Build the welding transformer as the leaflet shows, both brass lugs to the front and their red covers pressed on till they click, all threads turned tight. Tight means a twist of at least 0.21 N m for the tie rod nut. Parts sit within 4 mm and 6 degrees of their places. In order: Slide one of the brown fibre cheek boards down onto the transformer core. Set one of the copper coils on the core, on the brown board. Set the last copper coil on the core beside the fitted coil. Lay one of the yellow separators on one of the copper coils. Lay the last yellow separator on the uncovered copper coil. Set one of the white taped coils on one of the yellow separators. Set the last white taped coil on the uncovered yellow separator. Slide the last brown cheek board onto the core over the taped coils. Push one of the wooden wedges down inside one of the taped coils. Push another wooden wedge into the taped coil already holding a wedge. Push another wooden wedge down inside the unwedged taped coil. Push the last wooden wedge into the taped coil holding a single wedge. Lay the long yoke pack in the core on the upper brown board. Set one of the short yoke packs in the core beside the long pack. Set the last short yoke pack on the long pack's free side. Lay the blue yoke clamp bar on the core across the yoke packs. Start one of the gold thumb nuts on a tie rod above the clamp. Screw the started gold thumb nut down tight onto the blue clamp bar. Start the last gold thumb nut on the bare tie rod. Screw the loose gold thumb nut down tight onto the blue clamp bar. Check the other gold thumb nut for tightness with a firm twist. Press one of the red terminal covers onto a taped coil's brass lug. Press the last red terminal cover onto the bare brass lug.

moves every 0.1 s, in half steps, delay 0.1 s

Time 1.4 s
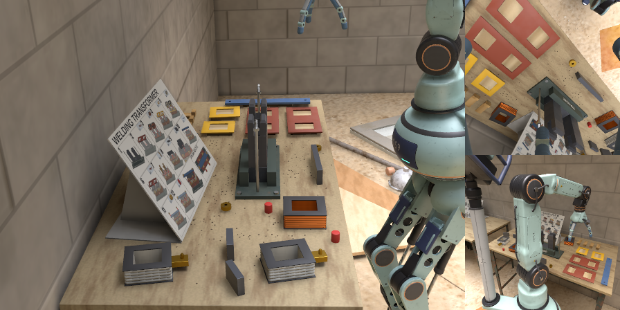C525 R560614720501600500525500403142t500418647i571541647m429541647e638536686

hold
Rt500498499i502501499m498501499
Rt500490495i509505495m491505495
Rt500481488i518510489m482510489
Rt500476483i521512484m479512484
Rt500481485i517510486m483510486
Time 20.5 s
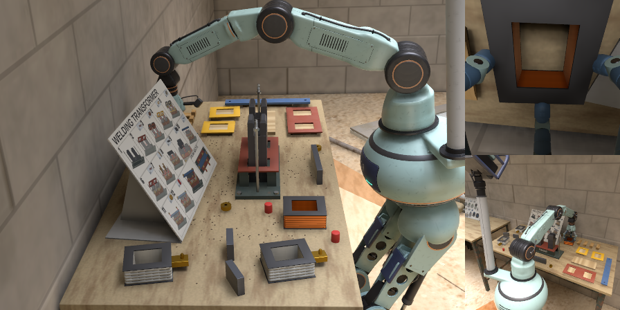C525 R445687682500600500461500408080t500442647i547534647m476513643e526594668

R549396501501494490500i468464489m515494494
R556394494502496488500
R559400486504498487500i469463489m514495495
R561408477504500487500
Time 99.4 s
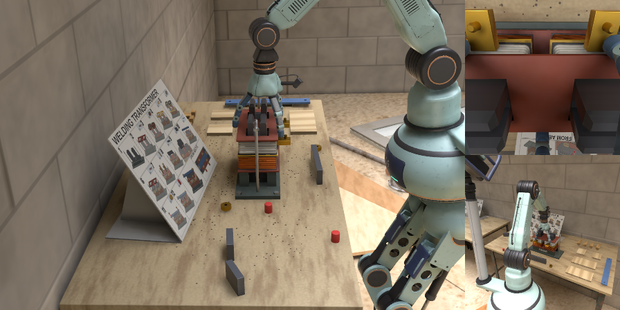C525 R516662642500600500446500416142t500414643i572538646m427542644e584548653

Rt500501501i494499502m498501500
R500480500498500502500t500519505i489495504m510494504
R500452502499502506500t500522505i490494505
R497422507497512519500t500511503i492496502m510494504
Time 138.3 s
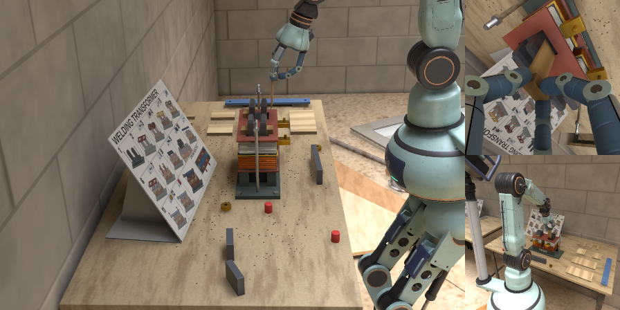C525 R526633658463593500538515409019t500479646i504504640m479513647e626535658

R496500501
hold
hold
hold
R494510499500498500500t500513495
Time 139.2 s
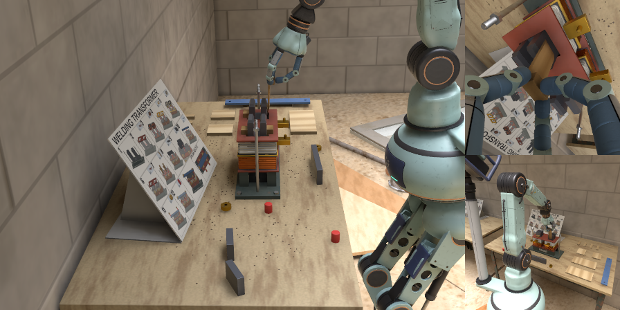C525 R524637658463593499540515409019t500478647i504504640m479512646e622536658

R498560500
R498570500500500498500i501500500m513483491
R500574500499500496500
R500562500
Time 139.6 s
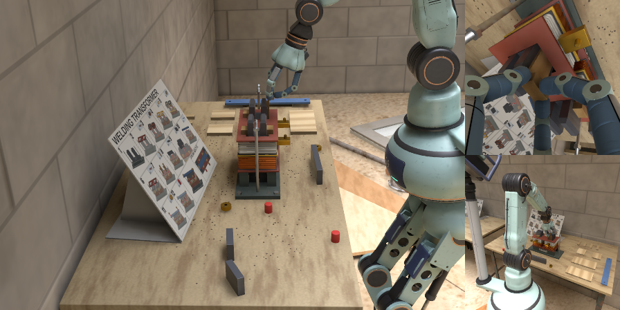C525 R523651658464593498541514410019t500478647i505503640m479512646e610538658

R500546500i498499499m514484491
R500524500
R500508500
R500502500i501501500m513483491
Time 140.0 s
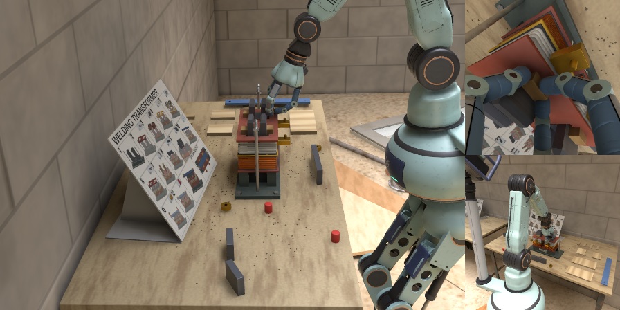C525 R523659658465594498541514410018t500478647i504503640m479512646e606539658

hold
R500500502500500498500t500511496m510487494
Rt500504499i499500500m503496498
Rt500499500i500499500m499500500
R500498500t500497500i502501500m497501500
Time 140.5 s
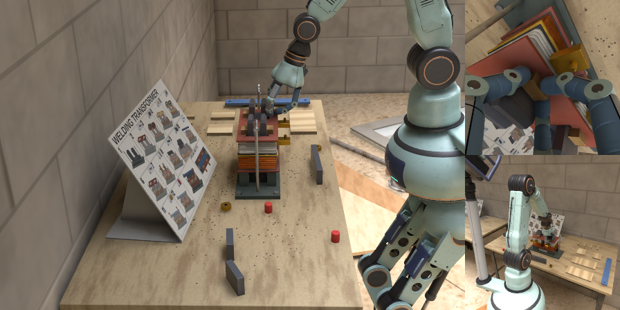C525 R523660658466594498541513410020t500477647i505503640m479513646e605539658

Rt500495500i504502501m496502500
Rt500490499i516509504m491505500
Rt500492499i518510505m490505500
Rt500496499i516509505m489505500
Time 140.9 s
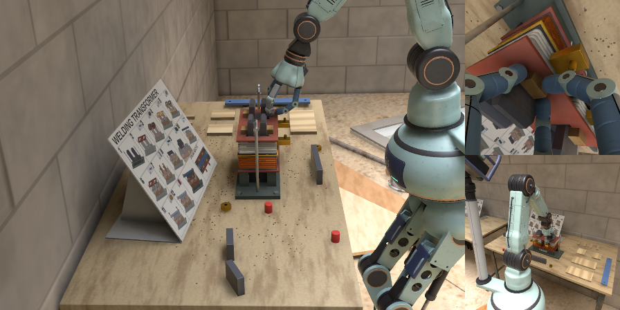C525 R523659658466594498541513410029t500471647i509506641m476515646e606539658

R504484499i510506503m491503500
R514462498500502500500t500501500i506503502m492501500
R529450490499518496500
R542448480499540492500m504497500
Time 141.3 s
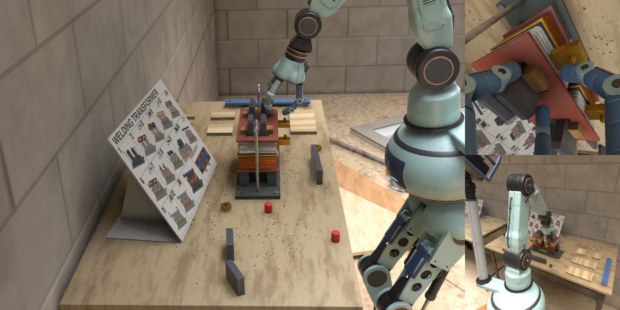C525 R526654657466594499539513409053t500467646i526515646m465520646e613537658

R549462473497558490500i501501500m508497500
R550480471496572486500
R547506473494580485500
R541528476492582487500
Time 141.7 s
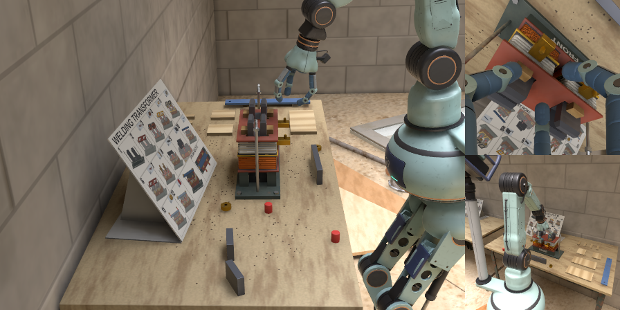C525 R536647652476596511495510401049t500468647i527516646m471517646e620536658

R533544477490580489500
R527550480488578490500
R525552480487580492500
R525550478485580494500
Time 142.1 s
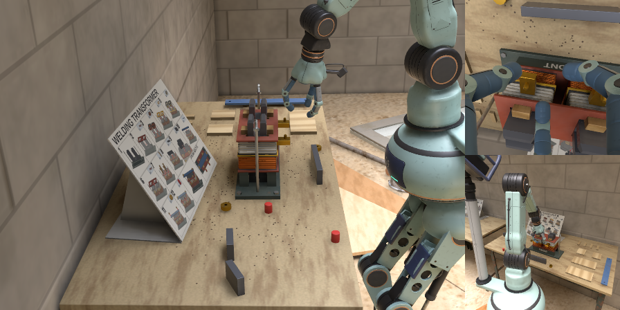C525 R544657648492599514440506421048t500468647i527516646m472517646e611538655

R523552479485580496500
R522554481486580498500
R514558486486576500500
R509564491486572502500
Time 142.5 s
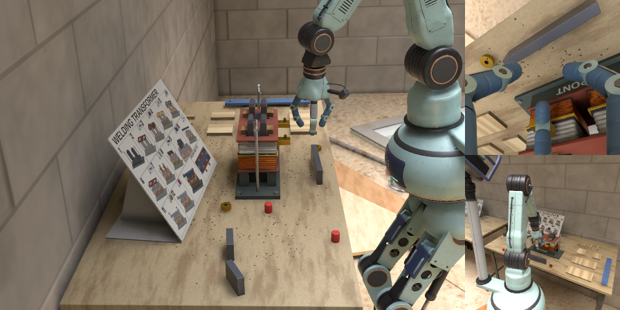C525 R549668643500600506405502468048t500468647i527516646m472517646e602540653

R505564495490552501500
R504556499494528501500
R502536500
R500514500498502502500
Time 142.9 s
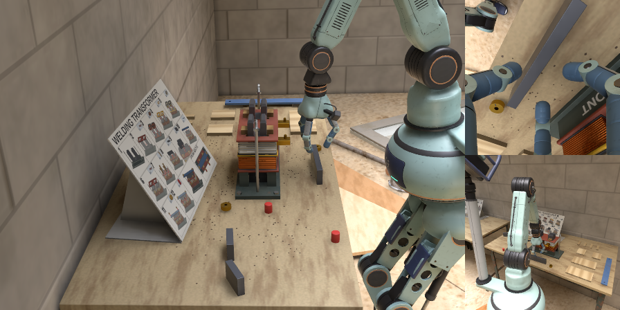C525 R550681642501600500400501501048t500468647i527516646m472517646e592544652

hold
hold
hold
hold
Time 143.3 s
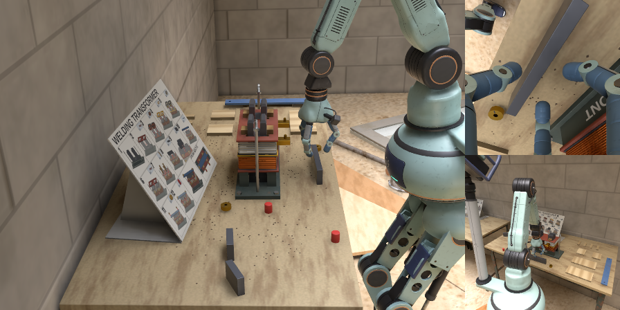C525 R550682642500600500400500501048t500468647i527516646m472517646e592544652

hold
R502500500
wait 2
R500516502
R501532504
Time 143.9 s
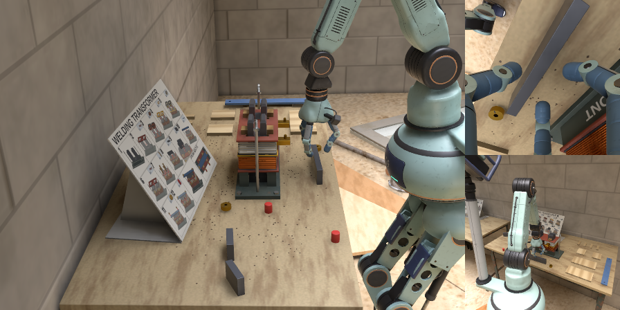C525 R551682642500600500400500501048t500468647i527516646m472517646e592544652

R499536504
R500532502
R502518502
R500506500
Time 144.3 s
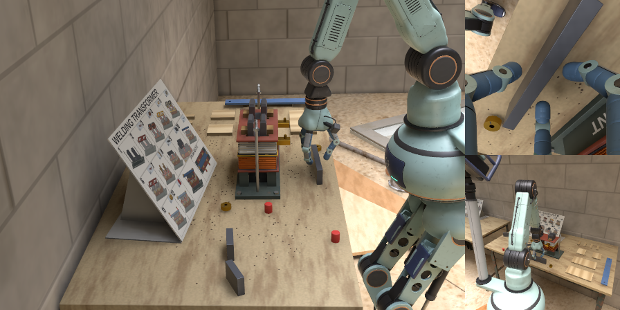C525 R551689643500600500400500501048t500468647i527516646m472517646e585548651

hold
hold
Rt500506500i496497500m504497500
Rt500512500i490494500m509494500
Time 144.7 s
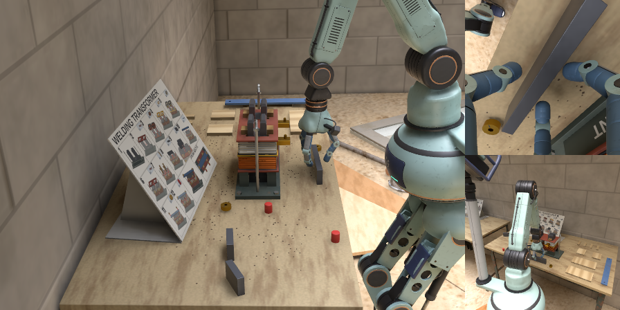C525 R551690643500600500400500501047t500469647i527516646m473516646e585548651

Rt500512500
Rt500512500i490494500m509495500
Rt500505500i491495500m510495500
Rt500500499i496498500
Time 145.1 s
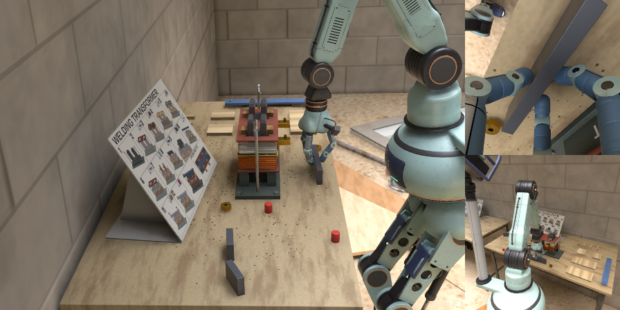C525 R551690643500600500400500501023t500481647i516510647m483510646e585548651

Rt500508496i492495495m506496496
Rt500517491i485489489m512491490
Rt500524488i479485484m518487485
Ri484486488m515487489
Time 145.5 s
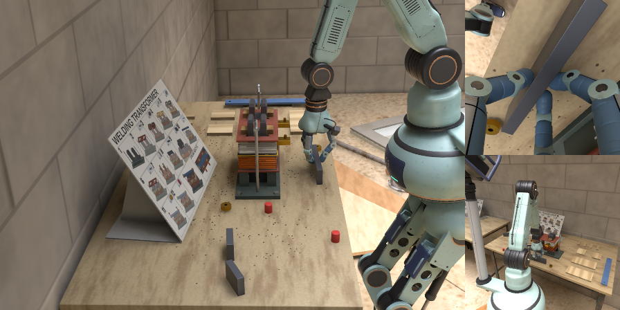C525 R551690643500600500400500501013t500482646i509509643m490509643e585548651

Rt500523488i490485491m510487493
Rt500522488m508486493
Ri492484491m507486493
R500496500
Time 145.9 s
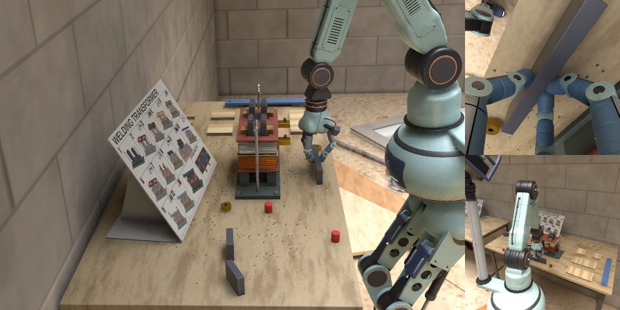C525 R551690643500600500400500501010t500482646i506508642m493508642e585548651

R500484500i492483491m506485493
R498468500
R490444501t500523487i493483491m505485493
R480418503t500523488i486488488m513489489
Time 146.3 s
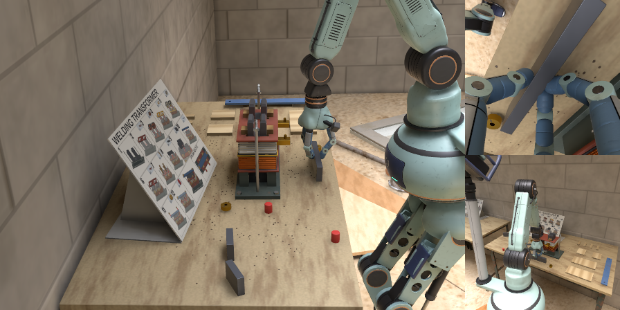C525 R550684643500600500400500501010t500481647i506507642m493507642e590545652

R472408504500502498500
R466404503
R464404503500502500500
R462402501
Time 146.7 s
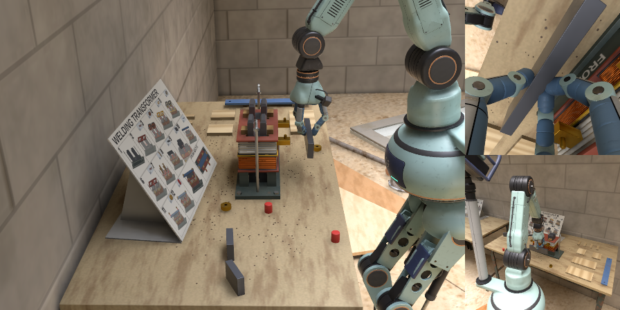C525 R543664644500600500400500502010t500482647i505508642m494508642e602540655

R460404502500502500500
R456408502
R448414501500502500500
R437422499500502500500
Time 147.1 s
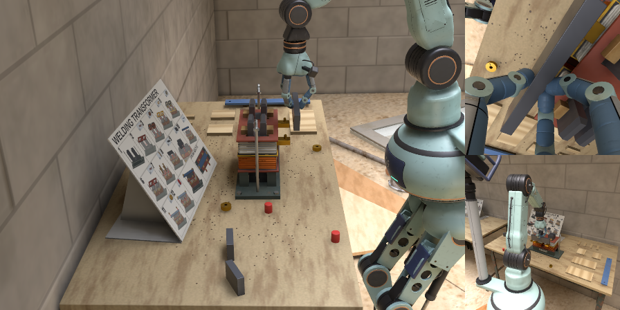C525 R534647644500600500400500503010t500482647i505508642m494508642e607539656

R427438498500502500500
R419452497500502500500
R421472497500502500500t500522488i487486489m512487490
R431490498
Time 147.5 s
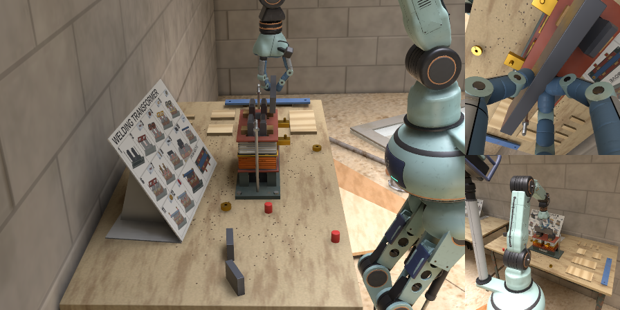C525 R518635643501600500400501505010t500482647i505508642m494508642e599541655

R455506498
R478514499
R494508501
hold
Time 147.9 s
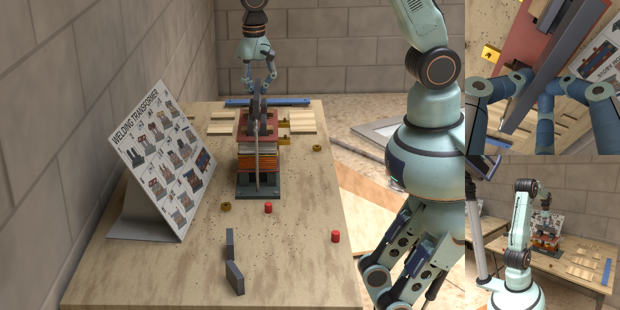C525 R509638643501600500400501505010t500482647i505508642m494508642e589545654

hold
R500496500
R500498500
R500504502499500496500
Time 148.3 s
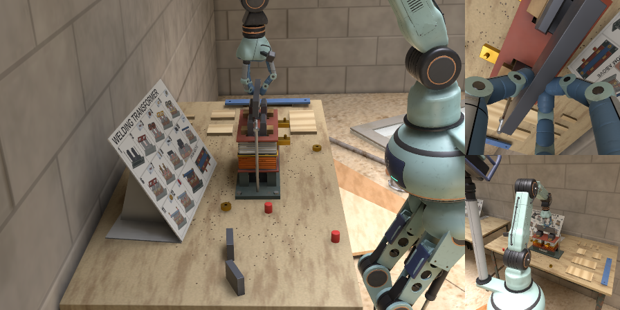C525 R509638643500600500400500505010t500482647i505508642m494508642e590545654

R502512502499498492500
R500520502
R500524500i488485489
R502530500
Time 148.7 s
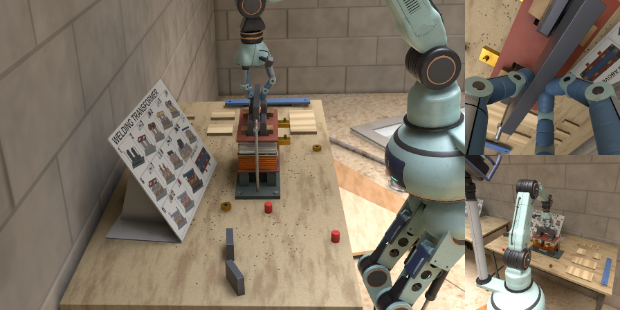C525 R509643643504600499400504504010t500482647i505508642m494508642e587547654

R502536500
R500534500
R500526502
R502512502
